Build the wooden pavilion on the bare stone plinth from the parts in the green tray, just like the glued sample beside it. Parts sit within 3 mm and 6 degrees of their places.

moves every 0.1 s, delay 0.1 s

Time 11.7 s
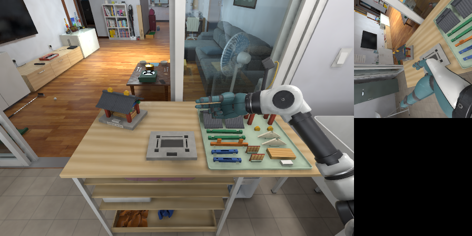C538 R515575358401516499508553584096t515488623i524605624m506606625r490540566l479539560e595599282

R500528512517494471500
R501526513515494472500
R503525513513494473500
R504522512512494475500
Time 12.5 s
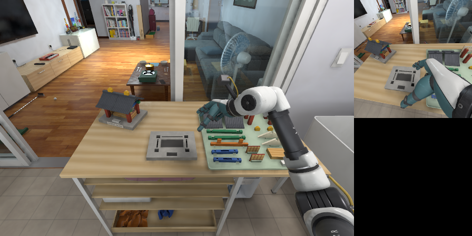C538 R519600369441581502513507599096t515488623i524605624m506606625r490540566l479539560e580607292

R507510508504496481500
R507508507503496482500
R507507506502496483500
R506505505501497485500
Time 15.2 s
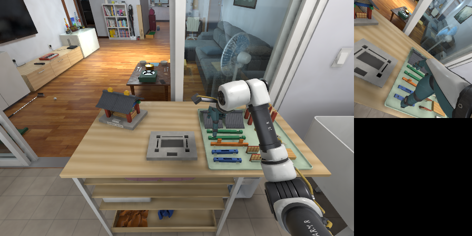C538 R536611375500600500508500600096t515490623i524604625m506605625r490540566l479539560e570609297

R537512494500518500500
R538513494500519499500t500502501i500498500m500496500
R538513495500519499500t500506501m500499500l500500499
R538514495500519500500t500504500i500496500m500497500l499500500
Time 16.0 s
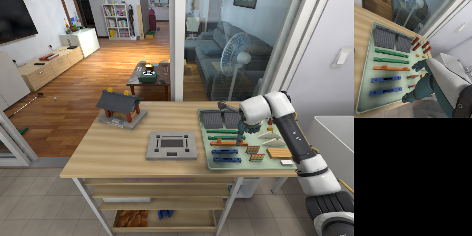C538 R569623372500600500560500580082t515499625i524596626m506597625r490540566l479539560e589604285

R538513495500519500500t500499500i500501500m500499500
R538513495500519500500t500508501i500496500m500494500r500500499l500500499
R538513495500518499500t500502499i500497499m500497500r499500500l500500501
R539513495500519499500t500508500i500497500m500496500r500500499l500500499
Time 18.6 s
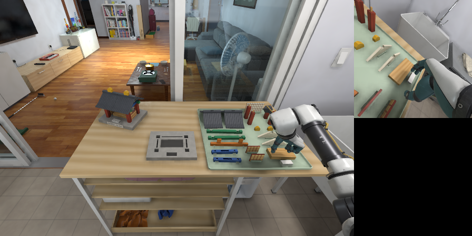C538 R610639370494599508598505518057t515513624i524586626m506585625r490540566l479539559e597597281

R477488521515501512500
R477488520515501512500t500498500
R478488519514502513500
R478488518514503513500
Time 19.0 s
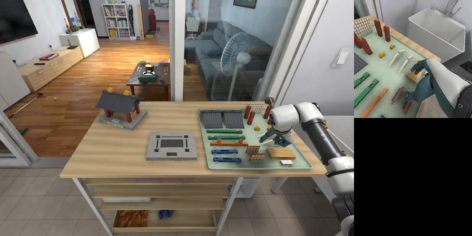C538 R600635381477593529597518519062t515509625i524586626m506586626r490540567l479539560e597597282

R478487518514503514500
R479486516513502514500
R481484515512503514500
R481483514512503514500
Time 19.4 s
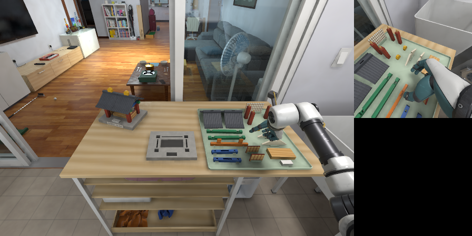C538 R590629390460577549592535520062t515508625i524586626m506586626r490540567l479539560e596597283

R481483514512503514500
R482482513512504515500
R483480512511504516500
R484480511511504515500
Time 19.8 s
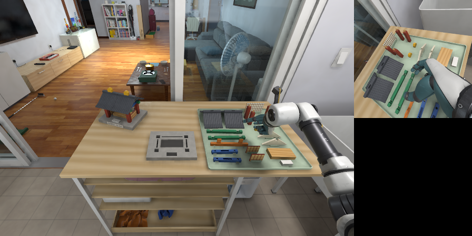C538 R582621397448557564583550522062t515508625i524586626m506586626r490540567l479539560e595598283

R485480510511504515500
R486479509510504516500
R487477508509504516500
R488477508509504516500
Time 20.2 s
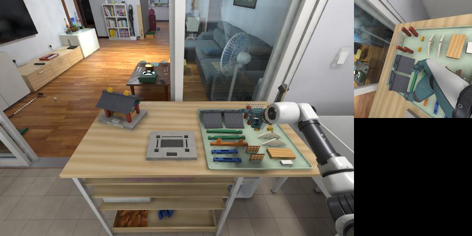C538 R576614402442537573573563526062t515508625i524586626m506586626r490540567l479539560e595598283

R489478507509503516500
R492482506508503513500
R494486504506502509500
R496491501504501505500
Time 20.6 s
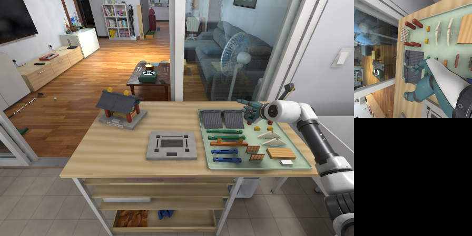C538 R572604406441514579559574531062t515508625i524586626m506586626r490540567l479539560e594599284

hold
hold
hold
R498496499500500501500
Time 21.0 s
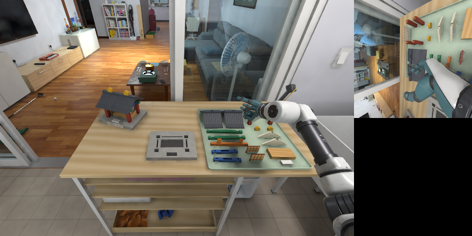C538 R571602407441509580556576533062t515508625i524586626m506586626r490540567l479539560e594599284

R497492500502501504500
R496487502504502509500
R495482503506503513500
R495475504508504518500
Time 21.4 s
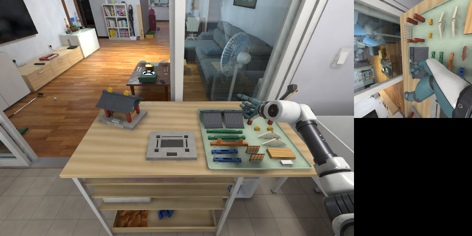C538 R570598408443498582548580536062t515508625i524586626m506586626r490540567l479539560e594599284

R495469505510505523500
R497465505511506528500
R501461504512507532500
R507458502513507536500
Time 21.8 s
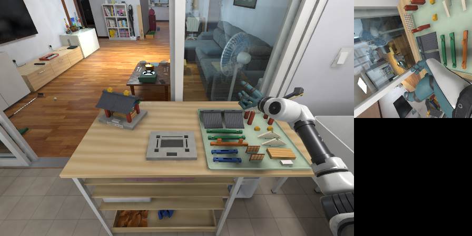C538 R570585410455469584522587544062t515508625i524586626m506586626r490540567l479539560e593600284

R513456500514507540500
R520457498514508544500
R527459495514508547500
R534464493515507549500
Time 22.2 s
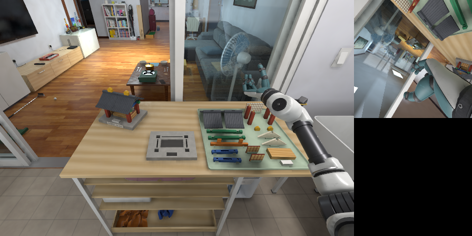C538 R581564410501434575470572563062t515508625i524586626m506586626r490540567l479539560e592601285

R539471491515507550500
R544479489515508552500
R545487487515508552500
R546495485516508552500
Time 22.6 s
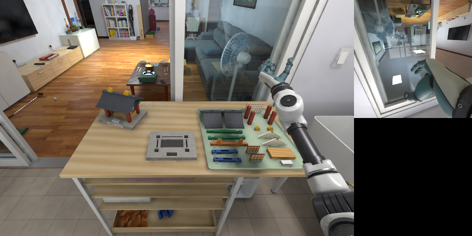C538 R599556407551439560443528577062t515508625i524586626m506586626r490540567l479539560e590603285

R545504484515509549500
R543512484515509547500
R539519484515510544500
R535523485514510541500
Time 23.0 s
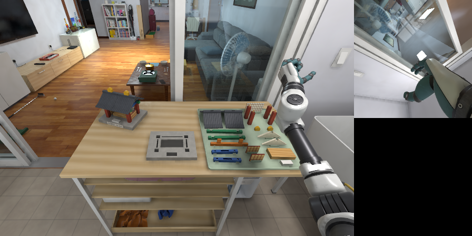C538 R620561401588480542453470583062t515508625i524586626m506586626r490540567l479539560e589604286

R529525485512510537500
R523526486511510533500
R518525487509510528500
R514523488508509524500
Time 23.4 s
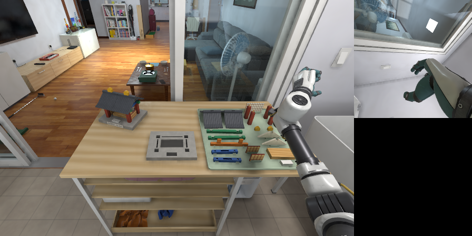C538 R633576394592527528494439579062t515508625i524586626m506586626r490540567l479539560e587605286

R510519490506507519500
R506515492504506515500
R503509494503504510500
R501503496502503505500
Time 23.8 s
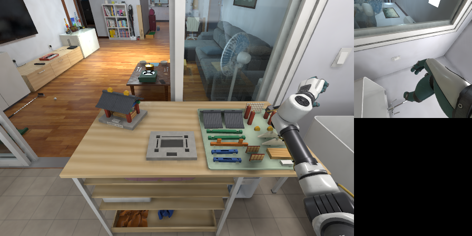C538 R637585391586546523515434574062t515508625i524586626m506586626r490540567l479539560e586606287

hold
hold
hold
R498501496499502503500
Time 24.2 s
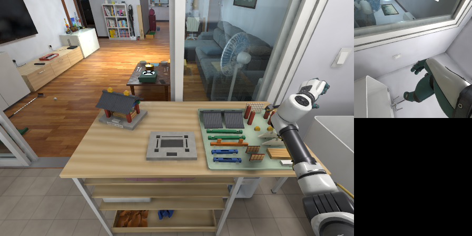C538 R637585390586547522517434573062t515508625i524586626m506586626r490540567l479539560e586606287

R496505494498506507500
R494508492498509510500
R493510490498512512500
R493511489498513514500
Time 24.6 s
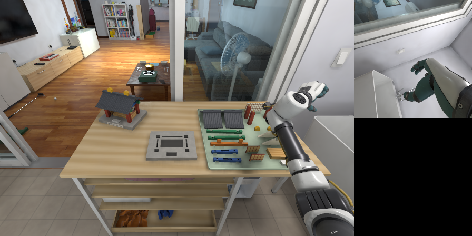C538 R635590387580559511535439571062t515508625i524586626m506586626r490540567l479539560e581606291

R494511489499513515500
R494511488500513514500
R495511488500513514500
R494512488501513515500
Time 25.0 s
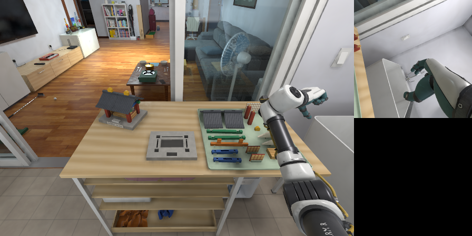C538 R633595383569573498557449564062t515508625i524586626m506586626r490540567l479539560e577605295

R494512488502513514500
R494513488502513514500
R495513488503513514500
R495513487504513514500
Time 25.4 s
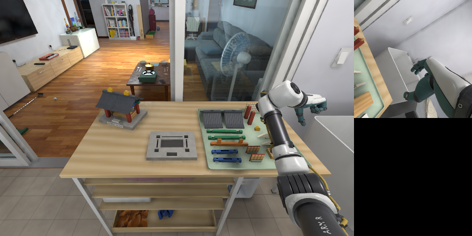C538 R630602378550586489578462550062t515508625i524586626m506586626r490540567l479539560e574603299

R495515487504512514500
R495517487505512514500
R495521487506513513500
R495525486506513513500
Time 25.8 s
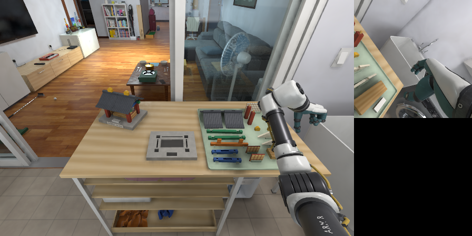C538 R627612373526596488593478529062t515508625i524586626m506586626r490540567l479539560e575603298

R495529486506513513500
R496532487506511511500
R496533489506510509500
R496533491505508507500
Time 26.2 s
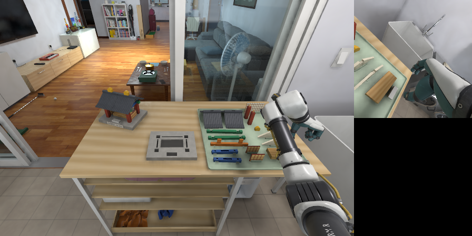C538 R625625368510599493599491514062t515508625i524586626m506586626r490540567l479539560e578605294

R497532492504506506500
R498530494503504504500
R498528495503503503500
R498527496502502502500
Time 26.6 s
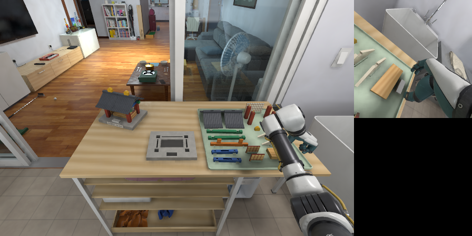C538 R623639366502600498600498505062t515508625i524586626m506586626r490540567l479539560e581609289

R499525497501501501500
R499520498
R499515499
R499507499
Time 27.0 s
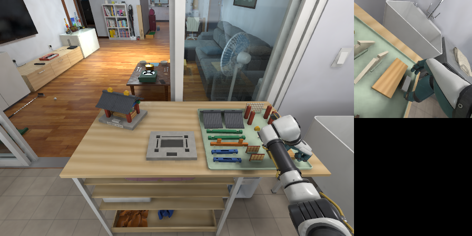C538 R623650366501600499600499503062t515508625i524586626m506586626r490540567l479539560e579613286

hold
hold
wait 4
R499502499t500502500m500498500r500500499
R499506499501500501500t500507500i500498500m500496499r500500498l500500498
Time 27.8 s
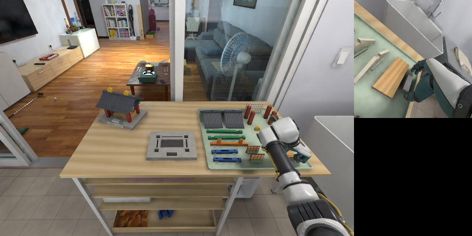C538 R623651366501600500600499503062t515508625i524586626m506586626r490540567l479539560e579613286

R499508499t500501500i500500499m500499500r500500499l499500500
R500507498t500506500i500497500m500497500r500500499l500500499
R499504498i500496500m500495500r500500501l500500501
R499501498t500504500i500495500
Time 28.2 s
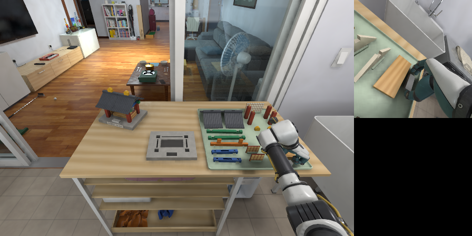C538 R623655366500600500600500503057t515512625i524585625m506583625r490540565l478539559e579614285

Rt500504500i500495500m501495500
Rt500504500i500495500m501495500
R499498499t500499500i500495500m501500500
Ri500495500
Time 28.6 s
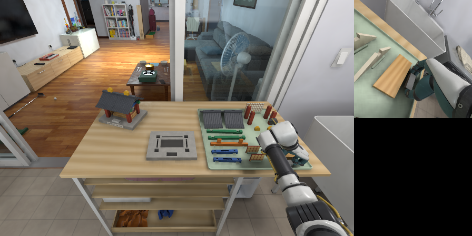C538 R623655366500600500600500503047t515516625i523579625m507578626r490540566l479539560e578614285

Rt500503500i500499500m500498500
Rt501511499i500498500m499495499r500500498l500500499
R499497499t501517497i500496499m499492498r500500497l501500497
R499491499t501516497i499494499
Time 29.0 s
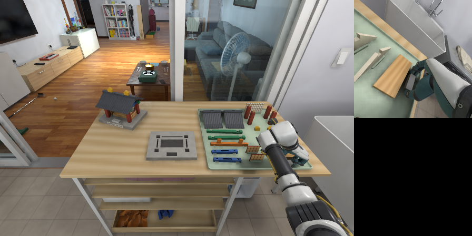C538 R623655366500600500600500503046t515515625i524577626m507577625r490540566l479539559e578614285

R499483499500499500500t501516497i499492499m500491498r500500497
R496471499500496500500r500500497l501500497
R491462499500493499500
R482463499499489499500t500515498r500500497
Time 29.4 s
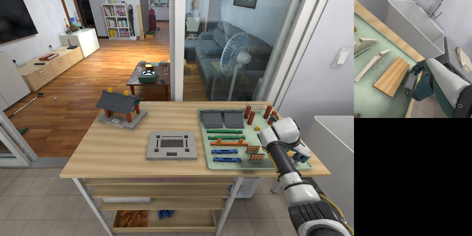C538 R622649366500600500600500506044t516517624i523577625m506577625r490540562l479539556e580613285

R474470500499484500500r500500497l500500498
R470480501499481500500
R470489501499480500500
R470496502499480500500r500501498l500501498
